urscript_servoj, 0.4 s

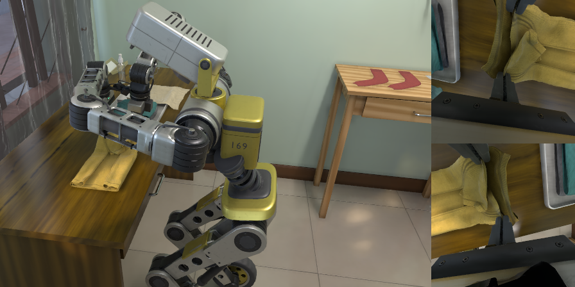R joints 129 39 -118 136 -78 74 -93, 314 -147 837, 13 -9 -99, 1 -100 10, 2. L joints 97 -9 -90 66 99 -86 -104, 430 -137 836, 0 -10 -100, -1 100 -10, 3. Torso joints 243. Base. Camera -110 984 1484, 10 -85 -51, -99 -15 5
servoj([2.2466, 0.6822, -2.0612, 2.3662, -1.3614, 1.2884, -1.6274]) # right
rq_move(250) # right
servoj([1.7002, -0.1544, -1.5789, 1.1596, 1.7271, -1.5038, -1.8155]) # left
rq_move(247) # left
set_torso([0.243])
set_base([0.000, 0.000, 0.0000])

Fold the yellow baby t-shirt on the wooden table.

servoj([2.2786, 0.5026, -1.9605, 2.2593, -1.2219, 1.3510, -1.5854]) # right
rq_move(255) # right
servoj([1.7389, 0.0105, -1.5378, 1.3335, 1.7714, -1.4994, -1.7979]) # left
rq_move(251) # left
set_base([0.000, 0.000, 0.0001])
